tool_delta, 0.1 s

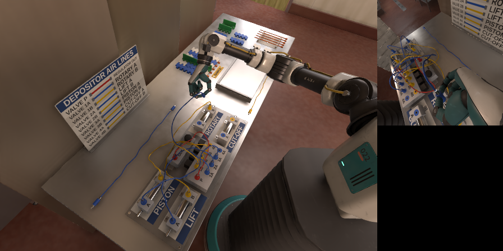R 112 660 627, 46 62 -64, -88 42 -23, 2, tips 18 34 106, 20 58 108, 7 45 62, -10 43 56, -22 42 51. Base. Camera 1688, 6 81 58, 100 -7 0

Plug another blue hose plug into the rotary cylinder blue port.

R509526542491524468498t501508496i501491495m500500500r500500500l501499501 B500500500
